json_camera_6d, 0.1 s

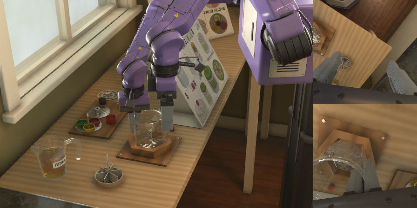R -68 75 1651, 2 87 48, -99 8 -9, 8. L 25 29 1341, 2 88 48, 4 48 -88, 94. Base. Camera 944, -3 -88 -48
{"right": {"position": [-0.068, 0.075, 1.651], "rotation": [0.120, 0.479, -0.869, -0.993, 0.076, -0.095], "gripper": 0.008}, "left": {"position": [0.025, 0.029, 1.341], "rotation": [0.999, -0.040, 0.024, 0.040, 0.481, -0.876], "gripper": 0.094}, "base": [0.000, 0.000, 0.000]}

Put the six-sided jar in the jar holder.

{"right": {"position": [-0.068, 0.076, 1.651], "rotation": [0.120, 0.479, -0.869, -0.993, 0.076, -0.095], "gripper": 0.026}, "left": {"position": [0.025, 0.029, 1.341], "rotation": [0.999, -0.040, 0.025, 0.041, 0.481, -0.876], "gripper": 0.094}, "base": [0.000, 0.000, 0.000]}
